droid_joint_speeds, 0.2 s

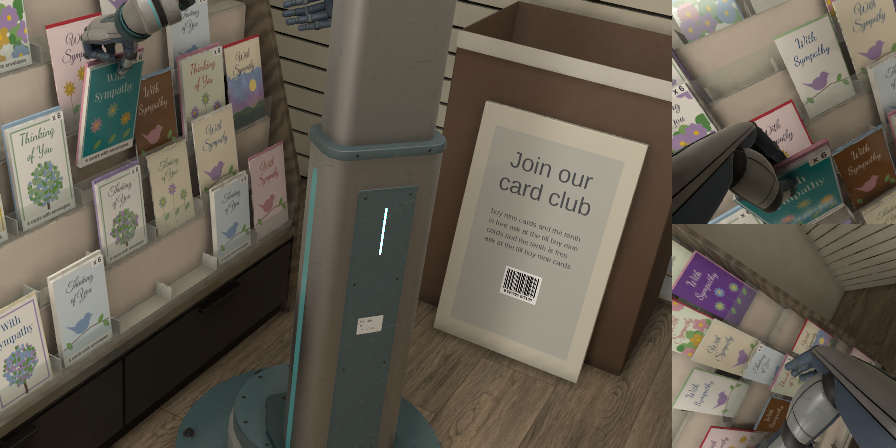R joints 106 17 7 133 -76 86 53, 343 -22 855, 7 99 -14, 87 -13 -48, 93, tips 15 -10 122, 21 103 119, 4 105 123, -13 105 119, -28 101 98. L joints 84 -6 -21 138 -34 123 12, 266 332 765, 34 -9 -93, -78 -58 -23, 8, tips 14 -35 122, 20 -59 122, 5 -58 123, -9 -32 78, -19 -32 70. Torso joints 826. Camera -1293 626 1307, 80 -39 -46, -38 -92 10

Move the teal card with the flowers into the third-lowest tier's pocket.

[0.00, 0.00, 0.00, 0.00, 0.00, 0.00, 0.00, 0.00, 0.000, 0.000, 0.000, 0.000, 0.000, 0.000, 0.000, 0.000, 0.000, 0.000, 0.000, 0.000, 0.000, 0.000, 0.000, 0.01, 0.09, 0.00, -0.07, 0.00, -0.12, 0.05, 1.00, 0.000, 0.000, 0.000, 0.000, 0.000, 0.000, 0.000, 0.000, 0.000, 0.000, 0.000, 0.000, 0.000, 0.000, 0.000, 0.000]
